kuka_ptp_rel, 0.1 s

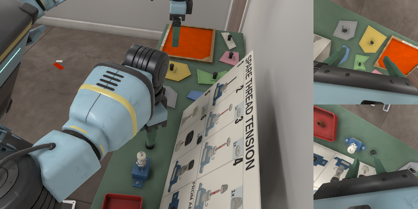R joints 129 23 -90 90 -81 93 -143, 530 -82 105, 0 1 -100, -50 86 1, 40. L joints 145 39 -105 75 108 -96 34, 594 295 179, 0 0 -100, 0 100 0, 110. Torso joints 365. Camera 567 -493 602, -2 72 -69, 100 6 3

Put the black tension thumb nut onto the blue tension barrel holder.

R: PTP_REL {A1 -0.85, A2 -1.79, A3 -0.83, A4 -1.36, A5 -0.68, A6 -1.19, A7 0.29}
L: PTP_REL {A1 -0.07, A2 -0.04, A3 -0.02, A4 -0.02, A5 -0.01, A6 0.04, A7 0.01}
